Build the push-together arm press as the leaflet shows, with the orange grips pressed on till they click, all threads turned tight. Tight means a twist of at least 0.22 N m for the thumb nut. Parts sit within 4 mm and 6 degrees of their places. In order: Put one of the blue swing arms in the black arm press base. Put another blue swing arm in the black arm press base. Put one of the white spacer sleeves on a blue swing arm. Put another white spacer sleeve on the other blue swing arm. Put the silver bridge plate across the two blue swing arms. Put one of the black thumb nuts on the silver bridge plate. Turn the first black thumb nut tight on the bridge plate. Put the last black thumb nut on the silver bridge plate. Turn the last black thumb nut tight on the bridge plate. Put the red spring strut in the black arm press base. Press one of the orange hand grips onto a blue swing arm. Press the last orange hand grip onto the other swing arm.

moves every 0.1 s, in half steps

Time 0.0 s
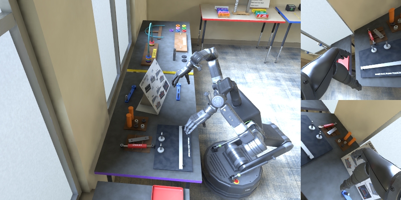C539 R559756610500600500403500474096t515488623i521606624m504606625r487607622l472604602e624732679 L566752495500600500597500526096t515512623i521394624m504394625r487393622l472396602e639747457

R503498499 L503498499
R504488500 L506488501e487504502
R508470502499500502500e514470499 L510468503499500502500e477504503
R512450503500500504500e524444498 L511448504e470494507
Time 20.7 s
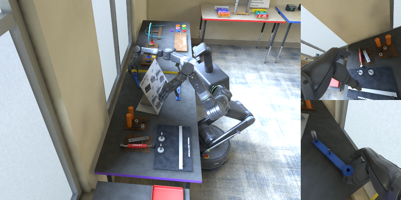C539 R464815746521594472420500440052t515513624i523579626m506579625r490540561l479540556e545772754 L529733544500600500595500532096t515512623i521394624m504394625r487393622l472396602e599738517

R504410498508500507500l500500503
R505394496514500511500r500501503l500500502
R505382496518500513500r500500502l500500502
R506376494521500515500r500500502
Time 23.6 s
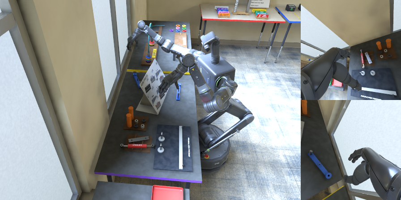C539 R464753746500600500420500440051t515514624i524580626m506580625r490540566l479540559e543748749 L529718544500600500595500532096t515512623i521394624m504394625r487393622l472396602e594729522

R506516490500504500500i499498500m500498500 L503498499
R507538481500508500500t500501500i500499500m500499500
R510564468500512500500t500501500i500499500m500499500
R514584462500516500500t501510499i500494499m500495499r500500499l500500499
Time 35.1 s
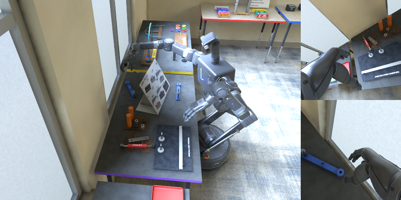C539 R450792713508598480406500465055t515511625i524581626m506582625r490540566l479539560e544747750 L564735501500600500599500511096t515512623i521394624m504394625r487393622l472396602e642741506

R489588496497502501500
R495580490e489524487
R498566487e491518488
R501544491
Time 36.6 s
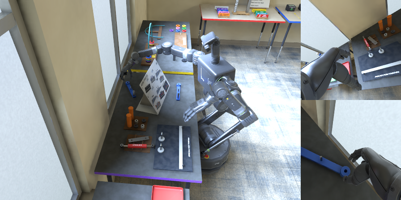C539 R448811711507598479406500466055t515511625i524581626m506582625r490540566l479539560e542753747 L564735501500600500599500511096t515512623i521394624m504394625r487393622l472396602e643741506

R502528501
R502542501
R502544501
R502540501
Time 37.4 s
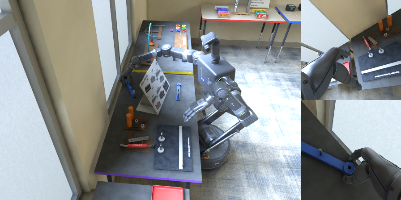C539 R449823711507598479406500466055t515511625i524581626m506582625r490540566l479539560e541758746 L564735501500600500599500511096t515512623i521394624m504394625r487393622l472396602e643741506

hold
hold
Rt500505500i500495500m500495500
hold
Rt500505500i500495500m500495500
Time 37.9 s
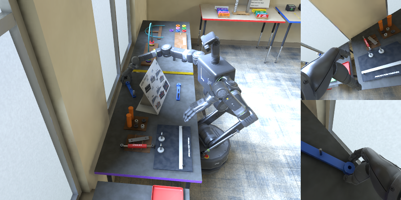C539 R449823711507598479406500466047t515515625i524577626m506578625r490540566l479539560e541758746 L564735501500600500599500511096t515512623i521394624m504394625r487393622l472396602e643741506

Rt500504500i500495500m500495500
Rt500504500i500494500m500495500
Rt500504500i500494500m500495500
Rt500500499i500494500m500495500
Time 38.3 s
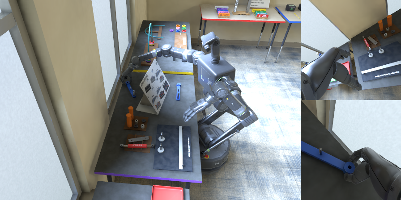C539 R449823711507598479406500466037t515519625i524570626m506572625r490540566l479539560e541758746 L564735501500600500599500511096t515512623i521394624m504394625r487393622l472396602e643741506

Ri500494500m500495500
Rt500499500i500499500m500495500
R502496501498500499500m500495500
Rm500498500
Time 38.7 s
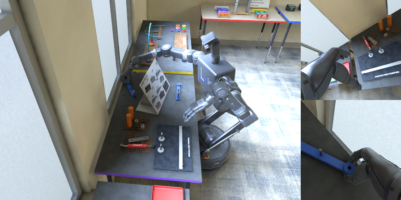C539 R449823711508597479406500466036t515516625i524569626m506567626r490540566l479539560e541758746 L564735501500600500599500511096t515512623i521394624m504394625r487393622l472396602e643741506

Rt500508499i499494499m500497499r500500499l500500499
Rt501514498i499491498m500496498r500500497l500500497
Rt501511498i499494499l501500497
R505496508t501512498i499494499m500496498r500500497
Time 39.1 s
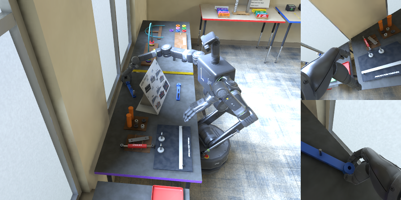C539 R449823711508597479406500466033t515518624i524567626m506567625r490540563l479539557e541758746 L564735501500600500599500511096t515512623i521394624m504394625r487393622l472396602e643741506

R510494522t501514498i499493499m500494498r500500497l501501497
R517494541i499492498
R521494557500502500500r500500497l500500498
R527496568t501514497r500500497l500500498
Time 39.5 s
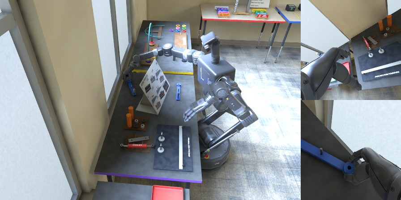C539 R452822719508597479406500466033t516519625i524567626m506566625r491540560l479540554e544758749 L564735501500600500599500511096t515512623i521394624m504394625r487393622l472396602e643741506

R528496570t500515497i499492498l500500498
R529496571t500518496i499491497m500493497r499501498l500501498e526492527
R529496571t500515497m500494498
R529496571500502500500t500514497i499492498l500501499
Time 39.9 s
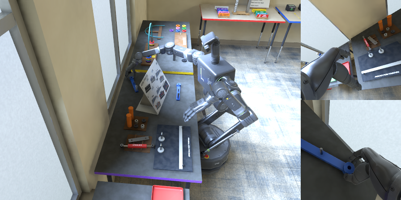C539 R457822733508597479406500467033t516519624i524567625m506566625r490540557l479541552e550757755 L564735501500600500599500511096t515512623i521394624m504394625r487393622l472396602e643741506

R529496569t500515497r500501499
R525496559t500517496i499491497m500493497l500501499
R519498549t500519496i498489497m500492497r500501499
R514500534t500520496r500502499
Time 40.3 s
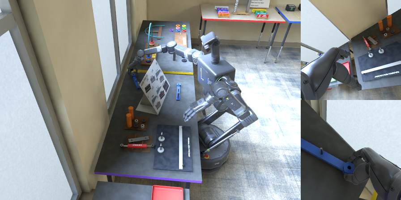C539 R461823744507597478405500468032t516519624i524567625m506566625r490541556l478542551e554757758 L564734501500600500599500511096t515512623i521394624m504394625r487393622l472396602e643741506

hold
Ri499489497
hold
hold
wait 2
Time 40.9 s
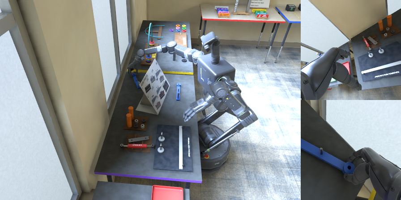C539 R461823745508597478405500468032t515519624i524567625m506566625r490543556l478542551e554757759 L564735501500600500599500511096t515512623i521394624m504394625r487393622l472396602e643741506

hold
R504498498
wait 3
Rt500515497i499492498m500494498
Rt500505499i500497499m500498499
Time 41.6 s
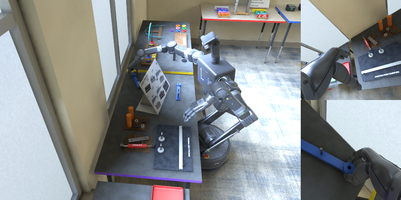C539 R462823745508597478405500467034t515518624i524567625m506567625r490543556l478542551e555757759 L564735501500600500599500511096t515512623i521394624m504394625r487393622l472396602e643741506

Rt500499500i500501500m500501500
Rt500499500i500501500m500501500
Rt500499500i500502500m500502500
R500494500t500498500i500502500m500502500
R500480500t500495500i500507500m500507500r500499501l500499501
R501462498t500494500i499510500m500510500r500497503
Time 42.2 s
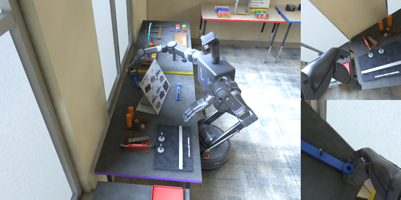C539 R461821745508597478405500467044t515514624i524573626m506573625r490542557l478541551e555757759 L564735501500600500599500511096t515512623i521394624m504394625r487393622l472396602e643741506

R505448491503500502500t500497500r500498506l500498505
R509444477505502503500t500501500m500505500r500499504l500499504
R518454448513504506500r500500503l501498504
R527468420519504507500r500500502l501499503
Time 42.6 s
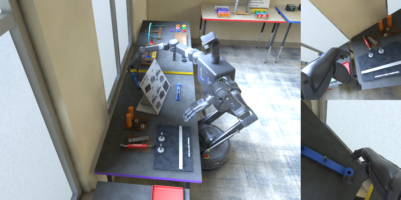C539 R463812739505599484405500469051t515514624i523579625m506579625r490540562l478539556e559753762 L564735501500600500599500511096t515512623i521394624m504394625r487393622l472396602e643741506

R533478399524504507500r500500502
R533484399524504507500r500500502
R526496418517504506500r500500502l500500502
R516510447512504503500r500500502
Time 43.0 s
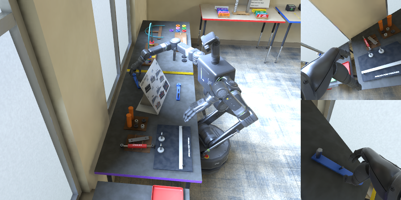C539 R469810722500600498404500471050t515514624i523579625m506579625r490540565l479538559e562751764 L564735501500600500599500511096t515512623i521394624m504394625r487393622l472396602e643741506

R507512476506502501500r500500502
hold
R502500501
hold
hold
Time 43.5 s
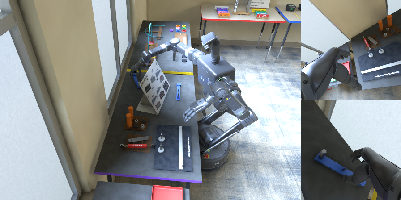C539 R469812720500600500404500472050t515514624i523579625m506579625r490540566l479539560e561751764 L564735501500600500599500511096t515512623i521394624m504394625r487393622l472396602e643741506

hold
hold
R501500503
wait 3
R502514501t500503500i500497500m500497500
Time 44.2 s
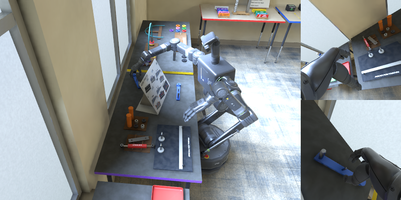C539 R469812720500600500404500472050t515514624i523579625m506579625r490540566l479539560e561752764 L564735501500600500599500511096t515512623i521394624m504394625r487393622l472396602e643741506

R502530501i500499500m500499500e495498497
R502548501t500510499i500496499m500496499r500500498l500501499
R500548500t499500500i500499500m500499500r499500500l500501500
R503544499t500507499i500496499m500496499r500500499l500500499
